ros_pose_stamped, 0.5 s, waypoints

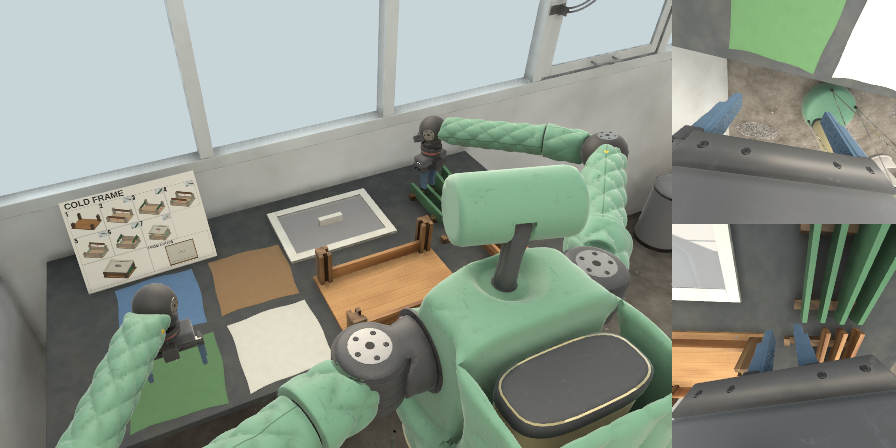R 846 -353 182, -1 0 -100, 26 -97 0, 27. L 396 570 233, 0 0 -100, 0 -100 0, 110. Base. Camera -419 497 1235, 72 -29 -63, -39 -92 -3
right_pose: {position: {x: 0.8461, y: -0.3526, z: 0.1815}, orientation: {x: 0.991, y: 0.131, z: -0.005, w: 0.001}}
right_gripper: {position: 0.0267}
left_pose: {position: {x: 0.3955, y: 0.5697, z: 0.2328}, orientation: {x: 1.000, y: -0.002, z: -0.002, w: 0.002}}
left_gripper: {position: 0.1100}
base: {forward: 0.0000, left: 0.0000, turn_left: 0.000}

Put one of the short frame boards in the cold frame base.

right_pose: {position: {x: 0.9179, y: -0.4034, z: 0.1386}, orientation: {x: 1.000, y: 0.006, z: -0.001, w: 0.003}}
left_pose: {position: {x: 0.3954, y: 0.5696, z: 0.2326}, orientation: {x: 1.000, y: -0.002, z: -0.002, w: 0.002}}
